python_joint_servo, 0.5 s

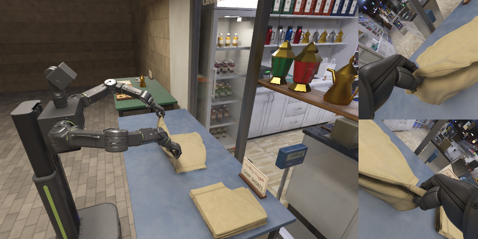R joints 104 43 -122 92 60 -46 69, 629 -223 130, 3 0 -100, 100 -3 3, 0, tips 14 38 102, 18 50 106, 0 48 105, -11 41 102, -23 43 92. L joints 106 38 -112 87 74 -51 51, 645 170 209, 3 -1 -100, -99 12 -3, 0, tips 16 -40 101, 19 -52 106, 4 -47 104, -11 -42 102, -23 -44 92. Torso joints 710. Base. Camera 323 -1134 835, 31 85 -43, 94 -34 0
right.servo_j([1.808, 0.749, -2.125, 1.605, 1.053, -0.797, 1.204])
right.gripper.move(0.000)
right.move_thumb(0.014, 0.038, 0.102)
right.move_index(0.018, 0.050, 0.106)
right.move_middle(0.000, 0.048, 0.105)
right.move_ring(-0.011, 0.041, 0.102)
right.move_little(-0.023, 0.043, 0.092)
left.servo_j([1.853, 0.671, -1.948, 1.526, 1.285, -0.894, 0.897])
left.gripper.move(0.000)
left.move_thumb(0.016, -0.040, 0.101)
left.move_index(0.019, -0.052, 0.106)
left.move_middle(0.004, -0.047, 0.104)
left.move_ring(-0.011, -0.042, 0.102)
left.move_little(-0.023, -0.044, 0.092)
torso.move(0.710)
base.move(0.000, 0.000, 0.000)

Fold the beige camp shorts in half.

right.servo_j([1.818, 0.696, -2.126, 1.490, 1.149, -0.767, 1.111])
right.move_thumb(0.019, 0.072, 0.078)
right.move_index(0.016, 0.024, 0.093)
right.move_middle(0.004, 0.035, 0.098)
right.move_ring(-0.011, 0.042, 0.102)
left.servo_j([1.832, 0.574, -1.900, 1.308, 1.390, -0.899, 0.740])
left.move_thumb(0.019, -0.071, 0.079)
left.move_index(0.016, -0.025, 0.093)
left.move_middle(0.004, -0.036, 0.099)
